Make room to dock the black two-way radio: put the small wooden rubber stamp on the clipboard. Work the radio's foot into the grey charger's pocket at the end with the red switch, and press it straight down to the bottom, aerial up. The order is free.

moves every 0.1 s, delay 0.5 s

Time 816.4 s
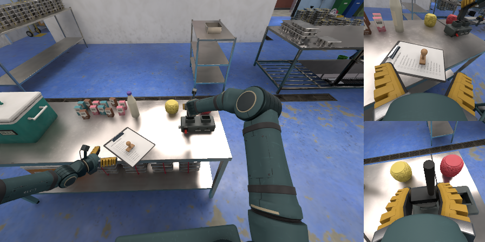C545 R513646426497562579600499504045e552567329 L406664353546541579586500450087e368581260

R500511500
R500513500
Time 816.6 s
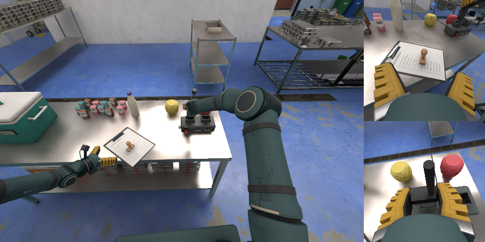C545 R513646426497562579600499504045e552567329 L406664353546541579586500450087e368581260

R500518500499500500500
R500521500
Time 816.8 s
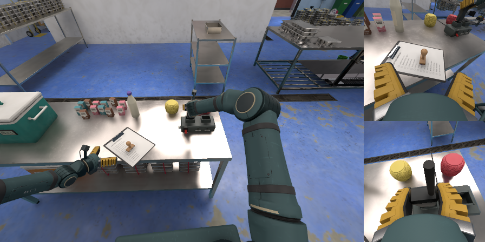C545 R513648426497562579600499505045e552569330 L406664353546541579586500450087e368581260

R500525500498500500500
R500527500
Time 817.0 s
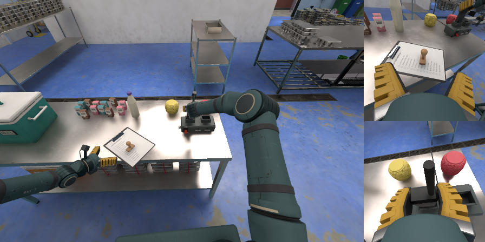C545 R513651426497562579600500505045e553571330 L406664353546541579586500449087e368581260

R500525500
R500522500
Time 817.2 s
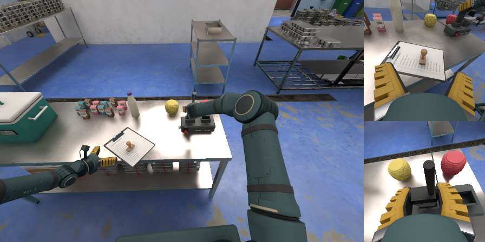C545 R513652426497561579600500504045e553572331 L406664353546541579586500449087e368582260

R500518500498500500500
hold
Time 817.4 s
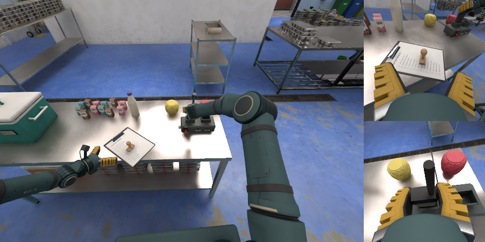C545 R513653427497561579600500504045e553573332 L406664353546540579586500449087e368582261

hold
R500511500
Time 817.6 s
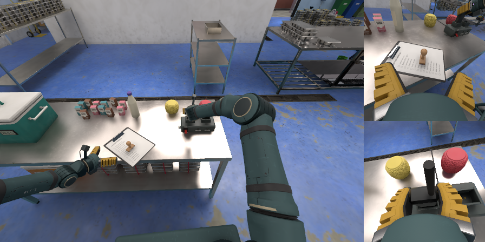C545 R513656427497561579600500504045e553575333 L406664353546541579586500450087e368582260

R500507500499500500520
R500504500
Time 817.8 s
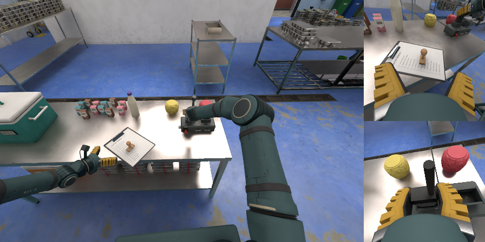C545 R513658427497561579600500504045e553577333 L406664353546540579586500450087e368582261

R500503500499500500525
R500502500
R500501500500500500500
